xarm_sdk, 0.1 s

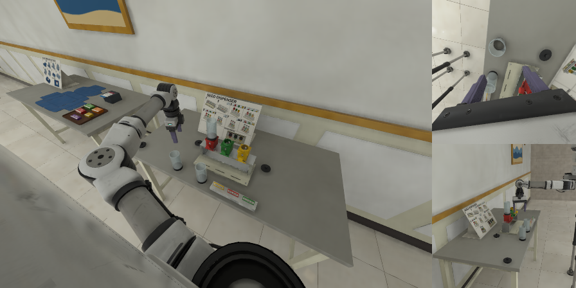R 652 470 250, 0 0 -100, 91 42 0, 78. Base. Head 27 44. Camera 243 38 721, 64 33 -69, 46 -89 0
arm.set_servo_cartesian([652.0, 470.4, 249.8, -179.9, 0.0, 115.1])
arm.set_gripper_position(603)
base.move(0.0, 0.0, 0.0)
head.move(27.4, 43.6)

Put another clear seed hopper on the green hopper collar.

arm.set_servo_cartesian([631.8, 488.4, 203.8, -179.6, -0.2, 132.7])
base.move(0.1, 0.3, 0.0)
